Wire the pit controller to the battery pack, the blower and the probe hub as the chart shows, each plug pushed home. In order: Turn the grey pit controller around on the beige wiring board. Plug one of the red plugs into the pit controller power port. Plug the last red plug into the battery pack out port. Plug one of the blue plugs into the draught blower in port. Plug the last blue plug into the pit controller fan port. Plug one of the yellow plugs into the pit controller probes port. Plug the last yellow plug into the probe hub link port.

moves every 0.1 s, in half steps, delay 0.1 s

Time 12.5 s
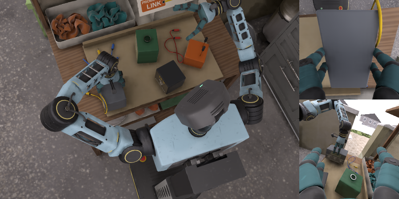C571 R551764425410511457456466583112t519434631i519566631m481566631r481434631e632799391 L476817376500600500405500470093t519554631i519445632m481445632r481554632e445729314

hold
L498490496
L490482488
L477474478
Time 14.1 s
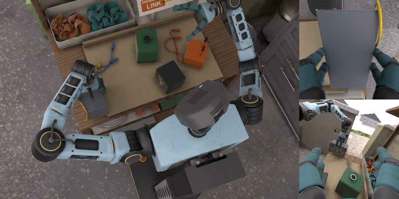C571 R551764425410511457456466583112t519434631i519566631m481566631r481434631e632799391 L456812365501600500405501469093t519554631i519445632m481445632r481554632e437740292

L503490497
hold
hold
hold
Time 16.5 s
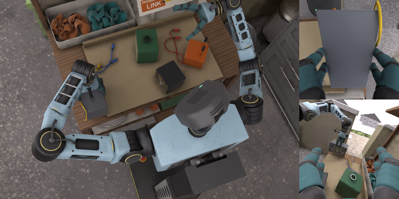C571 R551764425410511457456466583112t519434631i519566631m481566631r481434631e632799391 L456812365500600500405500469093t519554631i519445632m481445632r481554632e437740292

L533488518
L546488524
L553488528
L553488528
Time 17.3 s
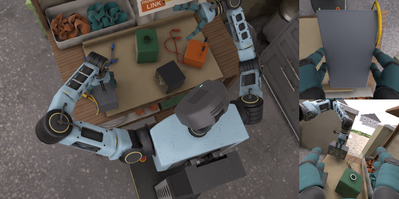C571 R551764425410511457456466583112t519434631i519566631m481566631r481434631e632799391 L468811373500600499405500469093t519554631i519445632m481445632r481554632e442731305

L549476527
L546468527
L543462524e512496531
L537456522e505504527
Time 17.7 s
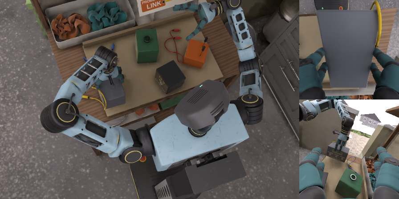C571 R551764425410511457456466583112t519434631i519566631m481566631r481434631e632799391 L477808379500600500405500469093t519554631i519445632m481445632r481554632e447726314

L534452519e503504523
L532452519e506502522
L530454515e505504521
L521466509
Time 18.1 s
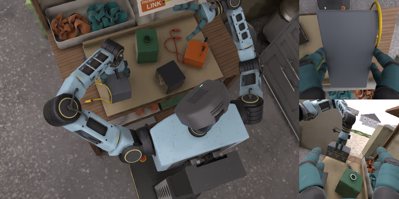C571 R551764425410511457456466583112t519434631i519566631m481566631r481434631e632799391 L483802383500600500405500469093t519554631i519445632m481445632r481554632e448727318

hold
L504488498
hold
hold
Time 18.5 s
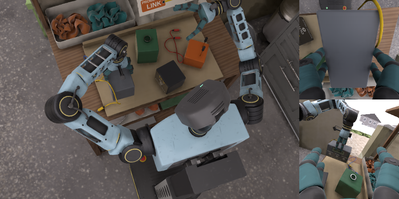C571 R552764425410511457456466583112t519434631i519566631m481566631r481434631e632799391 L485799384500600500405500469093t519554631i519445632m481445632r481554632e448727318

hold
hold
hold
hold
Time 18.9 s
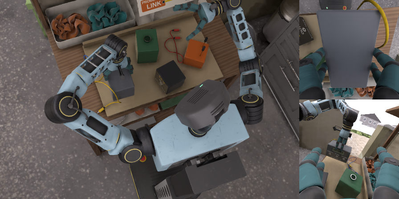C571 R551764425410511457456466583112t519434631i519566631m481566631r481434631e632799391 L485799384500600500405500469093t519554631i519445632m481445632r481554632e448727318

hold
L506492497
L523500497
L544510497
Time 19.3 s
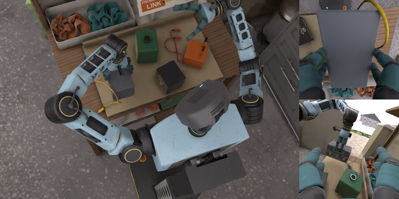C571 R551764425410511457456466583112t519434631i519566631m481566631r481434631e632799391 L485799384500600500405500469093t519554631i519445632m481445632r481554632e448727318

L559516499e515508539
L566518500e514514544
L566524500
L559528498
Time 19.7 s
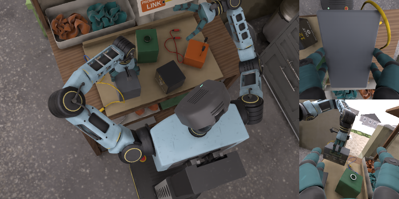C571 R552764425410511457456466583112t519434631i519566631m481566631r481434631e632799391 L493803384500600500405500469093t519554631i519445632m481445632r481554632e450728324

L549536497e521508542
L538540500e508526541
L530544501e498542540
L521542501e492548534
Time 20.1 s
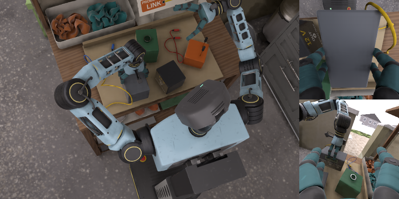C571 R552764425410511457456466583112t519434631i519566631m481566631r481434631e632799391 L502810385499600500405499469093t519554631i519445632m481445632r481554632e454729331

L513528501
hold
L503496497
hold
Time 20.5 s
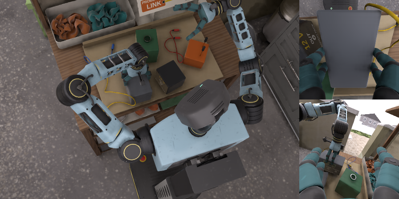C571 R551764425410511457456466583112t519434631i519566631m481566631r481434631e632799391 L505817386500600500405500469093t519554631i519445632m481445632r481554632e453735335

hold
L508498488501510499500
L515506481501518499500e497512506
L518512476500522500500
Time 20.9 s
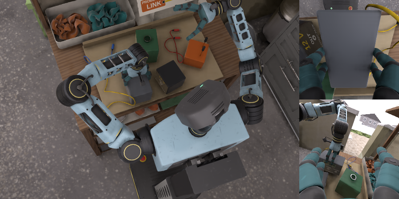C571 R552764425410511457456466583112t519434631i519566631m481566631r481434631e632799391 L505817385500600500405500470093t519554631i519445632m481445632r481554632e453735335

L513512474500520500500
L497510477500514500500
L478506479
L460502484
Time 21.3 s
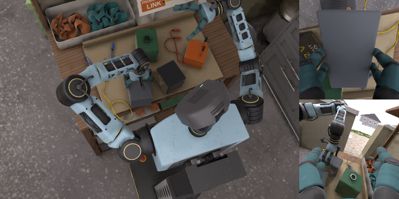C571 R552764425410511457456466583112t519434631i519566631m481566631r481434631e632799391 L507821381500600500402500482093t519554631i519445632m481445632r481554632e452737336

L449498484
L442496486
L439496486e466516460
L439498486e469516460
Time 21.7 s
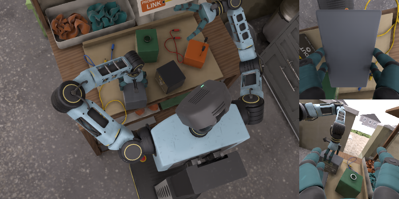C571 R552764425410510457456466583112t519434631i519566631m481566631r481434631e632799391 L500821379501600500402501483093t519553631i519444632m481445632r481554632e447738330

L440498487e476506461
L443498487501496501500e486492462
L445498489501492501500
L445498492501490501500
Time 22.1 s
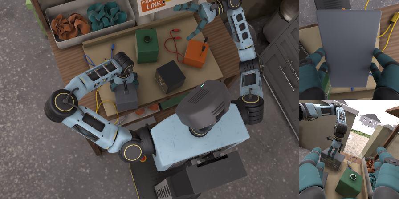C571 R552764425410510457456466583112t519434631i519566631m481566631r481434631e632799391 L490821378501600500402501482093t519553631i519444632m481445632r481554632e443740323

L445498492501488501500
L446498493501488501500
L449498493500488503500
L464498494
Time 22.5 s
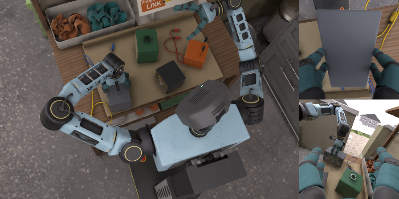C571 R552764425410510457456466583112t519434631i519566631m481566631r481434631e632799391 L481821377501600500403501476093t519553631i519444632m481445632r481554632e440740317

hold
hold
hold
Lt500462497i500558489m500558489r500444489
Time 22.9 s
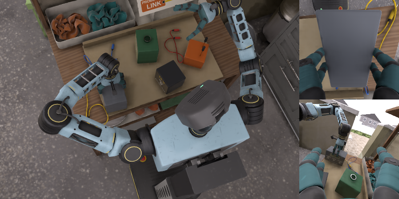C571 R552764425410511457456466583112t519434631i519566631m481566631r481434631e632799391 L477821376500600500404500473093t519553631i519444632m481445632r481554632e439741314

L497504497t500482501i500529501m500529501r500472500
L497506497t500501500i500499500m500499500r500501500
Lt500503500i500498500m500498500r500503500
Lt500505500i500497500m500497500r500505500
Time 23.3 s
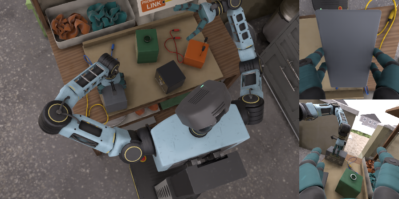C571 R552764425410511457456466583112t519434631i519566631m481566631r481434631e632799391 L477821376500600500404500473095t519554631i519443631m481443631r481554632e439741315

Lt500512500i500494501m500493501r500509500
Li500493500m500493500r500509499
Lt500507500i500494500m500493500
Lt500501500i500498500m500498500
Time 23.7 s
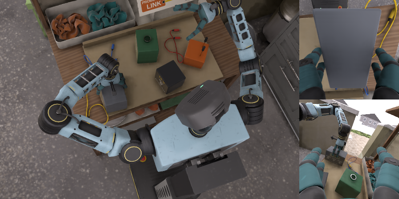C571 R551764425410511457456466583112t519434631i519566631m481566631r481434631e632799391 L477822376500600500404500473112t519565631i519436631m481436632r481563632e439741314

hold
Lr500501500
Li500501500m500501500
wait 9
R500524508500502483500t500512500i500488500m500488500r500512500 L501474499t500488500i500512500m500512500r500488500
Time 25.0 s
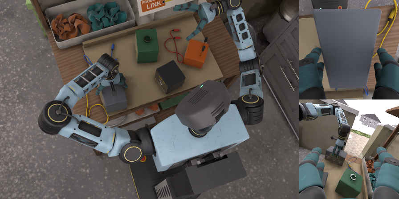C571 R552764425410511457456466583112t519434631i519566631m481566631r481434631e632799391 L477822376500600500404500473112t519566631i519434631m481434631r481566631e439741315

R502552521499506463500 L500448497501504499500
R502580535497510445500t500511500i500489500m500489500r500511500 L501434496506524497500t500489500i500511500r500488500e494498472
R502596541498514432500t500510499i500490499m500490499r500510499 L501438493508550494500t500489500i500498500m500503500r500489500e486510462
R501606545498516426500t500511498i500490499m500490499r500510499 L501456490514578491500t500489498i500494500m500495500r500489500
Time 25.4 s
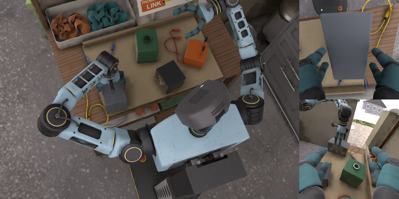C571 R552774429413529460453477585091t519446631i519554632m481554632r481446632e633796392 L477814376501600502402501480092t519554631i519445631m481445632r481554631e438740312

R500608547499518422500t500511494i500489496m500489496r500511496 L500474489518596490500t500489495r500489496
R501610548501522424500t500514486i500488489m500488489r500512489 L501488487522604491500t500488487r500489490
R500610547505526425500t500516483i500483483m500483483r500517483 L501492487524606492500t500484483m500498499r500486484
R500612547507530426500t500513486i500485484m500485484r500515484 L501494487527608495500t500486485r500485484
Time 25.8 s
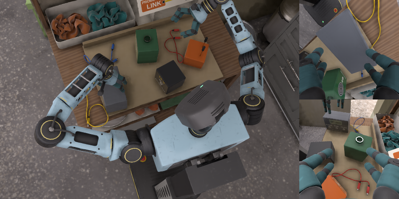C571 R552794438430564467456499590062t519463623i519541626m481541626r481459626e630789396 L477810374510599510406506535084t519538623i519438631m481440632r481541626e435745303

R500610547509532426500t500510490i500488487m500488487r500512487 L501492487530608498500t500490490m500499500r500488487
R500612547512534429500t500509495i500492492m500492492r500508492 L501492487533606501500t500492494m500499500r500491491e488548455
R500612547517536430500t500508497i500492495m500492495r500508495 L503492489537604502500t500492497r500492494
R500612547521536432500t500503499i500493498m500493498r500507498 L501494487540604505500t500491499r500492497
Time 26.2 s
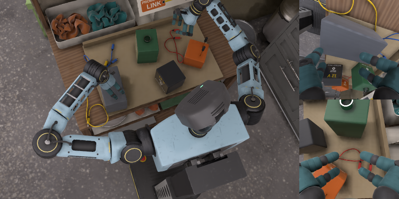C571 R552814446459589481475509596033t519477610i519526611m481526611r481474611e623785399 L477808373520596518446496584070t519524610i519438631m481439631r481526611e433752295

R498610545521536434500t500502500i500498499m500498499r500502499 L503494489541604506500t500494500r500490499
R497596538520532444500t500501500i500498499m500498499r500502499 L504492487544602509500t500495500r500494500
R497574530517526456500t500505498i500495497m500495497r500505497 L504492487546600510500t500496500r500495500
R499544518513516471500t500502498i500496498m500496498r500504498 L504494487550598511500t500498498i500506501m500506501r500498498
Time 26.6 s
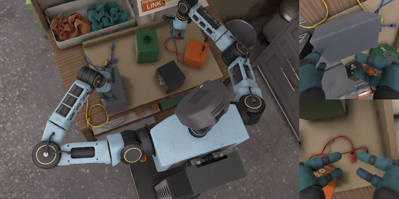C571 R553833454491599495498505600025t519480609i519521609m481521609r481479609e610784400 L478807371530592525504472596062t519516609i519438631m481439631r481518610e432760287

Rt500499500i500499500m500499500r500501500 L504494487553598514500t500493495i500525503m500525503r500490493
Rt500498501 L504494487556596517500t500499500i500510500m500510500r500498500
L504492487559594520500i500508499m500508499
L504492487560592521500i500504497m500504496r500502503
